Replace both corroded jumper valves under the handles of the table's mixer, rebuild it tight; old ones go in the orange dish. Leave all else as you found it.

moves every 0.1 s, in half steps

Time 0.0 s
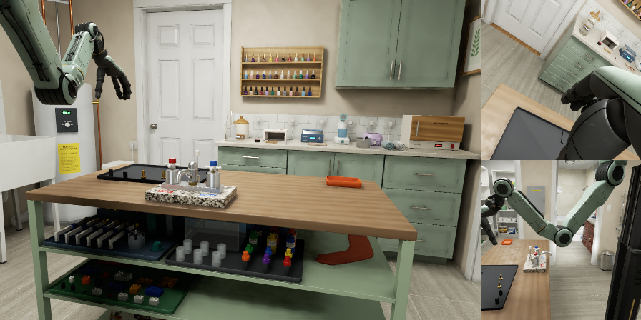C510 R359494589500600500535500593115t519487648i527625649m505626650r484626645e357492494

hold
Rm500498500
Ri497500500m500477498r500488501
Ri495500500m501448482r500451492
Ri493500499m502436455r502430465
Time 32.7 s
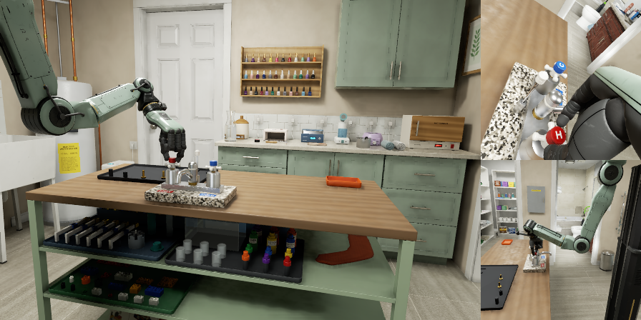C510 R442548517501600500587500450016t520531649i520581650m508553589r487548579e374512454

hold
hold
hold
hold
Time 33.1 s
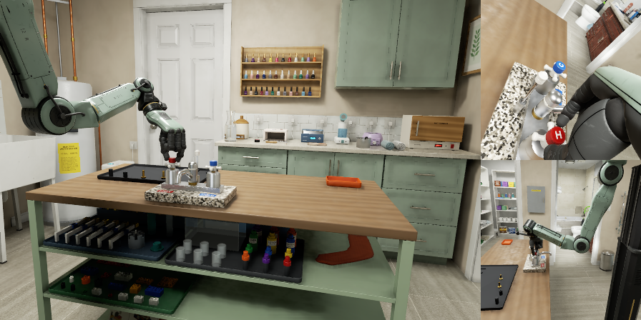C510 R442548517501600500586499450016t520531649i520581650m508553589r487548579e375511454

Rt500502500i500499500
Rt500504500i500497500
Rt500504500
Rt499504500i500496500
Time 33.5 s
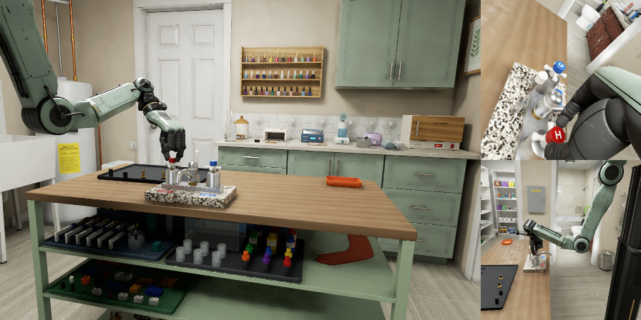C510 R442548517501600500586500450012t520535649i520579650m508553589r487548579e375511454

R500500500t499504500i500496500
Rt500499500
Ri500499500
Rt501505499i501497499
Rt501510498i501492498m500500496r500500497
Rt501514497i502489497r500500496
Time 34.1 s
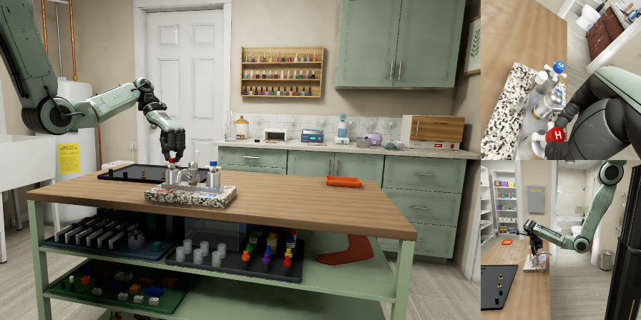C510 R442548517500600500586500450010t520536649i521576650m508553589r487548579e375511454

R500500500500492500500m500500496
R500500500500474500500i502489497m500500496r500500497
R502500499500454500500m500500496r500500497
R502500499500434500500m500500496r500500497
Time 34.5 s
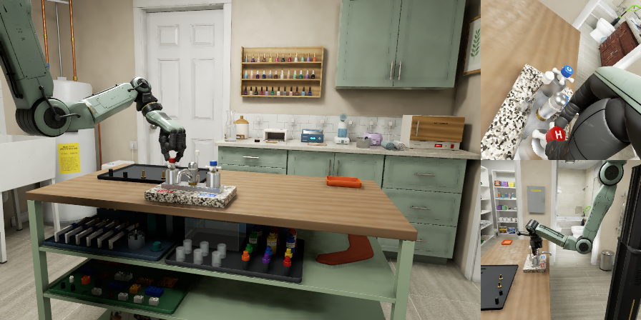C510 R442548517500600500594500467008t520537649i521575650m508553583r487548574e372513450

R500500500500424500500i501489497m500500496r500501497
R500500500502424499500r500501497
R500500500502426499500m500500497r500501497
R500498500502430499500m500501497r500501497
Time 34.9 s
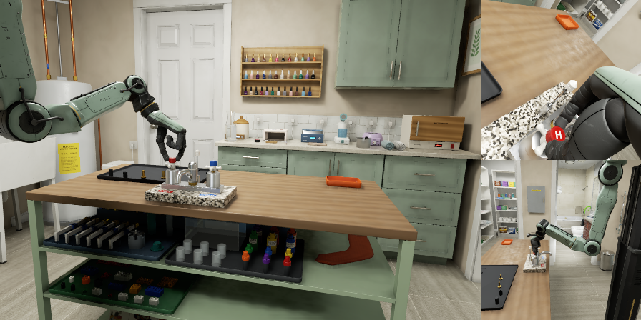C510 R442548517500600499597500523008t520537649i521576650m508553579r487549570e367515438

R500500500502434499500
R500500500503438501500
R500498500503438501500m500500499r500502499
R500498500502438499500
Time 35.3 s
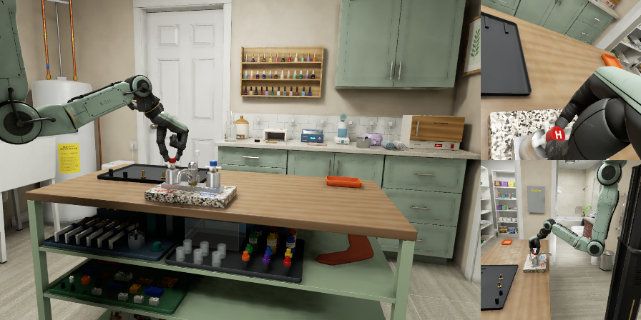C510 R442548517500600500575500566008t520537649i521576650m508554576r487551568e366515434

R500498500500440500500
R500500500500438500500
R500500500500436500500
R500498500500434500500
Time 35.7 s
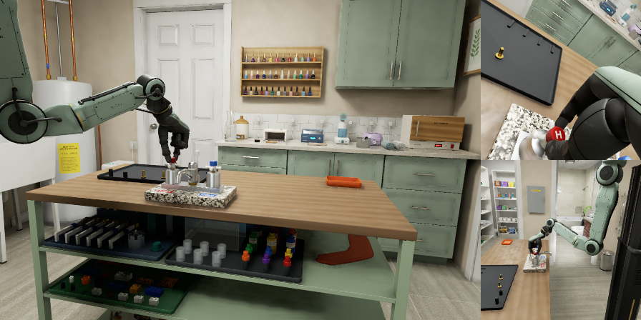C510 R442548517500600500542500591008t520537649i521576650m508554576r487552568e370515436

R500500500500428500500
R500500500500424500500
R500498500498418501500
R500500500498414501500
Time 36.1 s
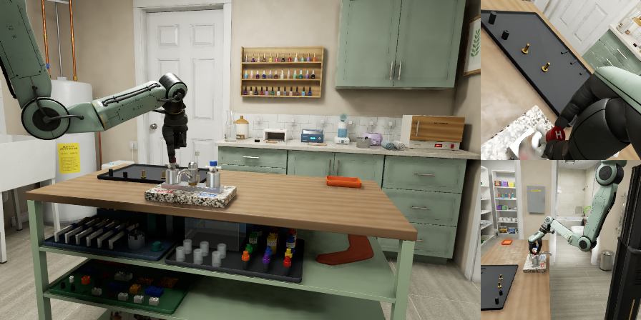C510 R442548517501600500488500599008t520537649i521576650m508554576r487552568e383512443

R500500500499412503500
R500498500499418503500
R500498500500450500500
R500498500500482500500
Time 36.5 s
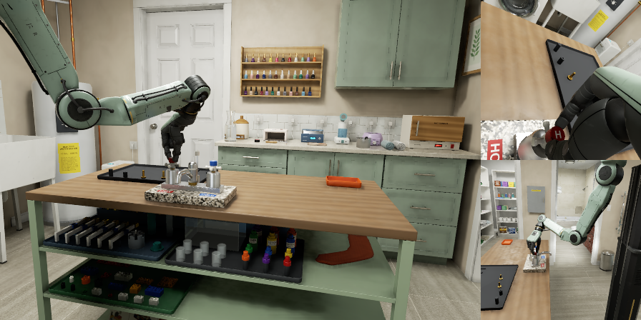C510 R442548517500600500432500573008t520537649i521576650m508554576r487552568e396507452

hold
hold
R500500500500504500500t500509498i501491498
R500500500500510500500t500503499i500497499
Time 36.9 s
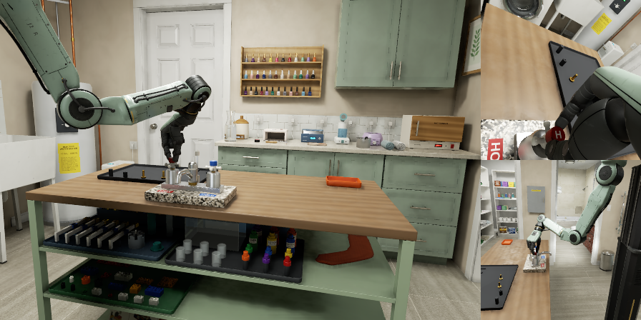C510 R442548517500600500431500572008t520537649i521576650m508554576r487552568e396507452

R500500500500524500500t500499500i500501500
R500500500500542500500
R500500500500562500500t501499500i500501500
R499500498500578500500i500501500
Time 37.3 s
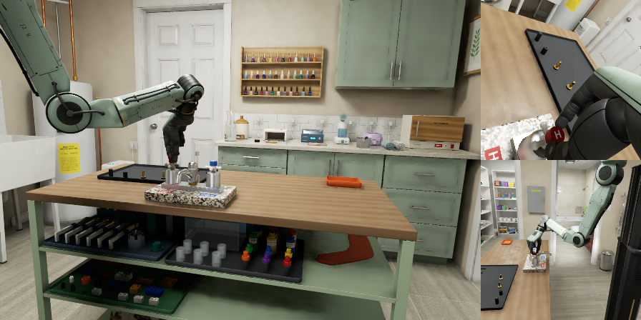C510 R442548517500600500456500590011t519535649i521578650m508554576r487552568e389510447

R497500499500584500500t501497500i500503500
R497500499500584500500
R498500501499580498500t500497500m500500501r500500501
R500500500501574497500m500499506r500498505
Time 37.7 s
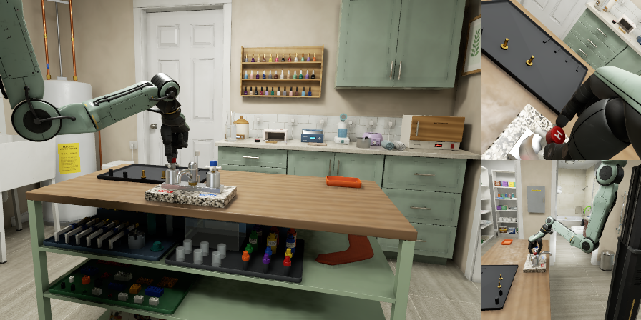C510 R441548517499600500510501599015t520533649i521580650m508554576r487552568e375514439

R500500500502568499500m500498509r500497508
R500500500500564500500t499499500m500498509r500497508
R500500500499564498500i499500500m500498505r500499506
R500500500499562498500m500500503r500500504
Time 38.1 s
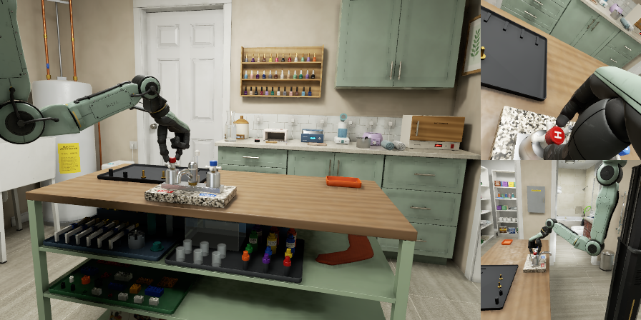C510 R442547517499600500563501578015t520531649i521581650m508551586r487548577e367515434

R498500501499562498500m500500503
R498502501500562500500m500501502
R500502500500564500500m500501502r500500501
R500500500500566500500
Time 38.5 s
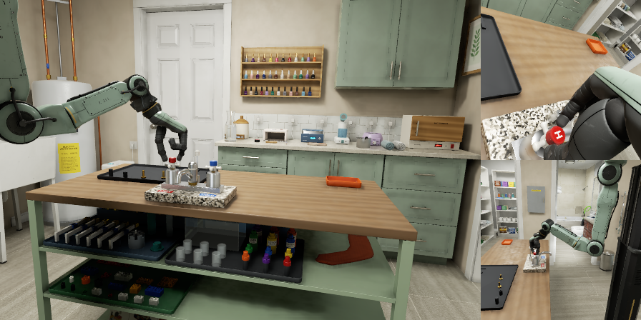C510 R442548517500600500592500540016t519531649i520581650m508551588r487549579e366515435

R500500500499568498500m500501501
R501500502497572499500
R499500503498574501500
R499500503499578503500
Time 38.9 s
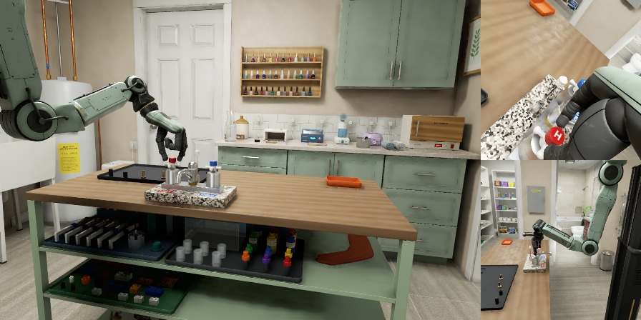C510 R442547517501600500600499494016t519531649i520581650m508552589r487549580e370514444

R500502500498580501500
R500500500498554501500
R498500501498520501500
hold
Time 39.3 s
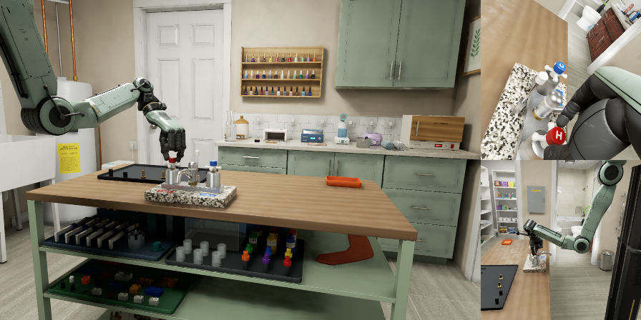C510 R442548517501600500587499450016t519531649i520581650m508552589r487549580e374512454

hold
Rt500502500i500498500
Rt500506500i501495500
Ri501495500
